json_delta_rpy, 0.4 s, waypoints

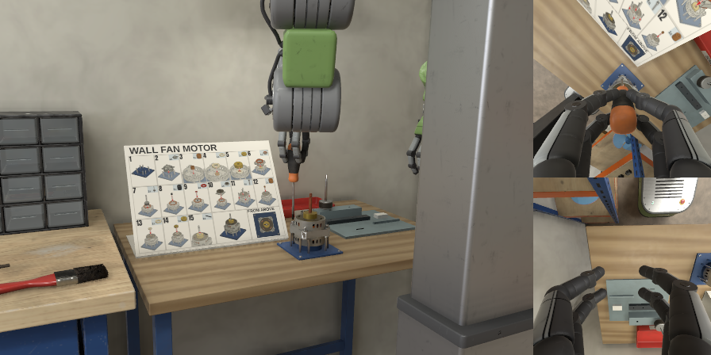R 458 -404 206, 0 0 -100, 0 100 0, 48, tips 19 -32 146, 18 32 147, -18 32 147, -18 -32 147. L 561 -38 243, 0 0 -100, 68 -74 0, 7, tips 18 13 146, 18 -11 146, -18 -10 146, -18 12 146. Base. Camera -519 538 423, 89 -41 -19, -42 -91 1

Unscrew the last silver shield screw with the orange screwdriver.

{"right": {"position": {"x": -0.1, "y": 0.2, "z": -0.3}, "index": {"index_x": 0.0, "index_y": 0.1, "index_z": 0.7}, "middle": {"middle_x": 0.0, "middle_y": -0.7, "middle_z": -0.1}, "ring": {"ring_x": 0.0, "ring_y": -0.1, "ring_z": -0.1}}, "left": {"position": {"x": 0.9, "y": 0.0, "z": -2.7}, "rotation": {"roll": 0.0, "pitch": -0.1, "yaw": -43.5}, "grip": 0.00, "thumb": {"thumb_x": -1.5, "thumb_y": -9.3, "thumb_z": -4.0}, "index": {"index_x": 2.0, "index_y": 16.9, "index_z": -7.9}, "middle": {"middle_x": 2.0, "middle_y": 17.1, "middle_z": -8.0}, "ring": {"ring_x": 2.0, "ring_y": -21.0, "ring_z": -10.0}}, "base": {"forward": -0.1, "left": 0.0, "turn_left": 0.0}}
